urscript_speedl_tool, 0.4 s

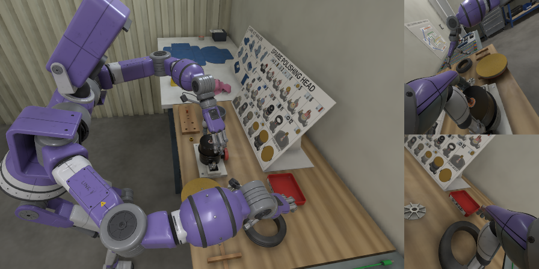R 216 648 376, -2 100 3, 87 0 50, 96, tips 15 -35 108, 21 128 108, 4 129 110, -12 129 106. L 51 601 663, 0 100 0, -47 0 88, 81, tips 15 0 124, 21 -96 126, 4 -96 125, -12 -92 122. Base. Camera 703, 2 65 76, 100 -3 0

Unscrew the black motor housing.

speedl(in_tool([0.000, 0.000, 0.000, 0.00, 0.00, 0.00]), a=5) # right
rq_move(0) # right
set_thumb([0.000, 0.000, 0.000]) # right
set_index([0.000, 0.000, 0.000]) # right
set_middle([0.000, 0.000, 0.000]) # right
set_ring([0.000, 0.000, 0.000]) # right
speedl(in_tool([0.001, 0.000, 0.002, 0.01, 0.01, -1.74]), a=5) # left
rq_move(79) # left
set_thumb([0.000, 0.006, 0.000]) # left
set_index([0.000, -0.003, -0.001]) # left
set_middle([0.000, 0.000, 0.000]) # left
set_ring([0.000, 0.000, 0.000]) # left
set_base([0.000, 0.000, 0.000])
